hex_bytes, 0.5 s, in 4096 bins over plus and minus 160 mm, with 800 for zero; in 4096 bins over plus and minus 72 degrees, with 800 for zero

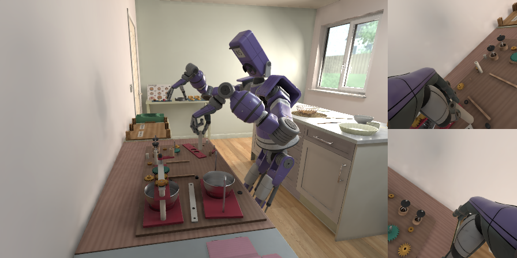R -112 199 1445, 0 100 0, -98 0 -17, 96, tips 15 -12 123, 21 106 124, 4 106 125, -13 107 122. L 31 282 939, -4 100 0, 100 4 -9, 9, tips 16 -34 124, 24 -58 125, 6 -58 125, -10 -43 56. Base. Camera 542, 0 28 96, 100 0 0

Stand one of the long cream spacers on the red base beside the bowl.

8008008008008008000008008008008008008008008008008008008006C3B4B7378148057FEFFF800800800800800800800800800800800800800800800
